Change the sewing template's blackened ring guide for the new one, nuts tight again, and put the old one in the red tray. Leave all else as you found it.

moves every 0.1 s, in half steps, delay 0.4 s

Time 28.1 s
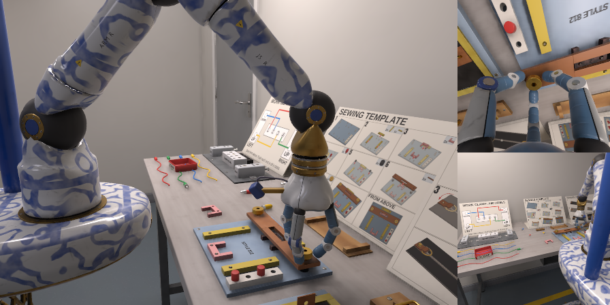C513 R532577389500600500560500580034t500475646i521513646m479512646e472460392

R498500499500614500500
R499500502500614500500
R500500500499616502500
R500500500497614500500
R500500500498614499500
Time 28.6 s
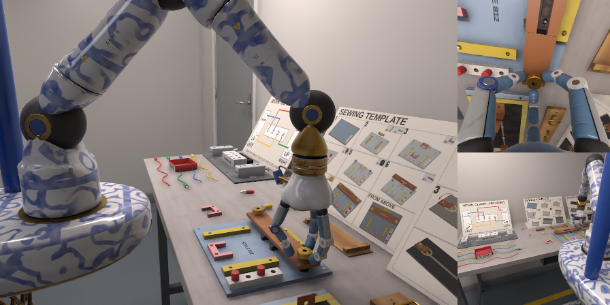C513 R532577389500600501599500484035t500475646i522512646m478513646e473460401

R500498500500614500500
R500498500500616500500
R500500500498616499500
R498500499498614499500
R500500500500614500500
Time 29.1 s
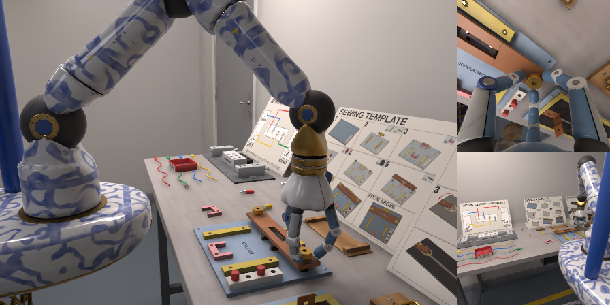C513 R532577389500600500531500405035t500475646i522512646m478513646e475462411

R499500502499614502500e508522543
R500500500499612502500t500502500i498499500m502499500
R500500500498596499500t500504500i496498500m504498500
R500500500498574499500t500504500
R500500500500540500500t500504500i496498500m504498500
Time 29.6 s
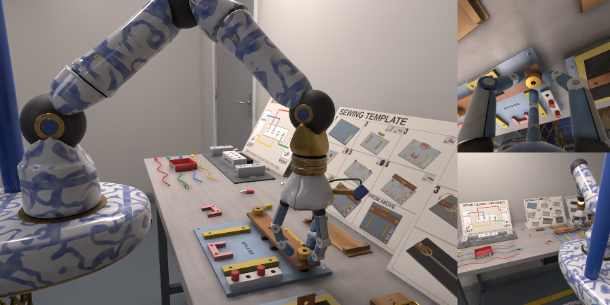C513 R532577389500600501430501429035t500475646i522512646m478513646e476465420

R500500500500514500500t500501500i499499500m500499500
Rt500504499i495497498m504497498
Rt500508496i489494494m510494495
R500500500500494500500t500513494i485491491m515492492
R500500500500470500500i486492492
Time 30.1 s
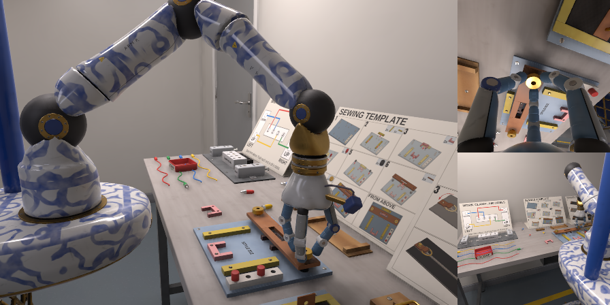C513 R532577389500600500401500488026t500478647i518511647m482510646e477469428

R498498499500442500500m513493493
R498498499500414500500t500509496i490492495m510495495
R500498500502394501500t500510495i489491493m512494494
R500498500502386501500t500511495i488490493m513494494
R500498500500384500500
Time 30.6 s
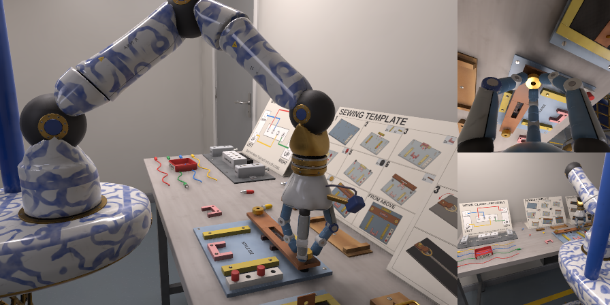C513 R532577389500600500402500479022t500480646i515510645m484509645e477469427

R499498502500384500500
R499498502502386501500
R499498502502386501500
R499498502502384501500
R499500502502386501500
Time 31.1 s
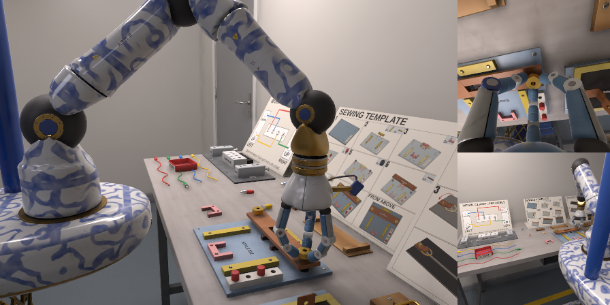C513 R532577389500600500472500404022t500480646i515510645m484508645e476464419

R499500502503386500500
R497498500502384501500i488489492m513494493
R497500500502384501500
R496500502502386501500
R497498500502386501500
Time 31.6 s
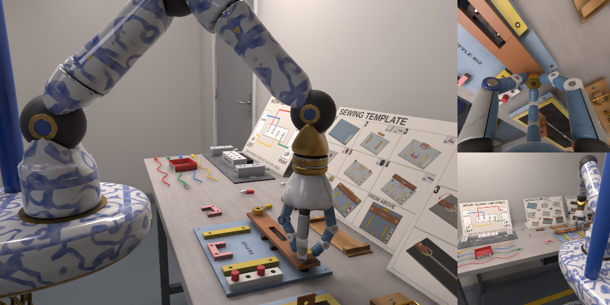C513 R532577389500600500572500431022t500480646i516510646m484509645e474461409

R497500500500386500500
R497500500500386500500i489488493m513493493
R497498500502386501500
R497500500502386501500
R496500499502384501500
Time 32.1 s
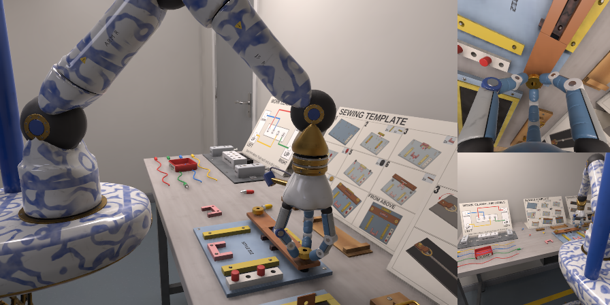C513 R532577389500600500598500522022t500481645i516510645m484510645e473460399

R496500499502384501500
R497500498500384500500
R498500499500386500500
R498500499499386502500
R498500499500390500500
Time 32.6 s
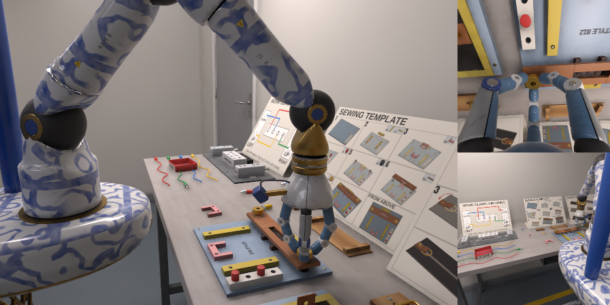C513 R532577389500600500515500599022t500480646i516510645m484509645e471460390

R498500499502406501500
R498500499502426501500t500508496i491492495m510495495
R498500499500456500500t500503499i497497499m503498499
R498500499500488500500t500499500i500501500m499500500
R500500500500526500500t500499500i501501500m499501500
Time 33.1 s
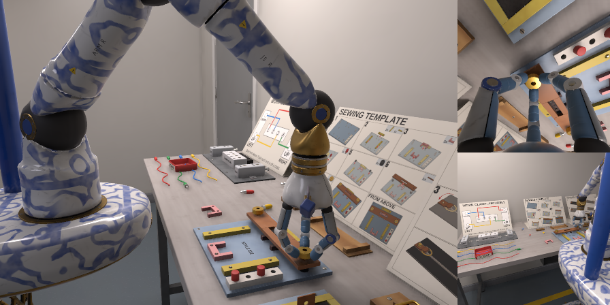C513 R532577389500600500421500561022t500480646i516509645m484509645e470462381

R500500500500558500500t500499500i502501500m499502500
R500500500500588500500t500499500i502501500m499501500
R500500500500606500500
R500500500500614500500
R500500500498616499500
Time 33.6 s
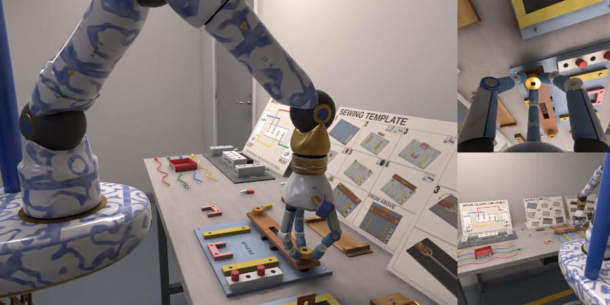C513 R532577389500600500414500551026t500478646i517510646m482510645e470463378

R500500500499616502500
R500498500499614502500
R500498500500614500500
R500500500498614499500
R498500499500614500500
